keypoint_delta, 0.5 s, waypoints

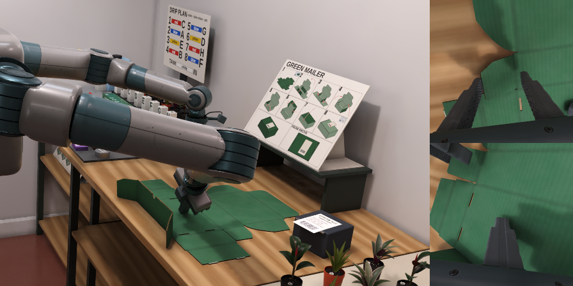R -14 703 1601, -13 73 67, 54 62 -57, 0. L -1 670 1772, 2 100 -3, 50 -4 -86, 65. Base. Camera 721, 3 29 96, 99 -11 0

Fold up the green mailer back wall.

R499518500500505495500504495 L518482472495499508509501482 B500500500
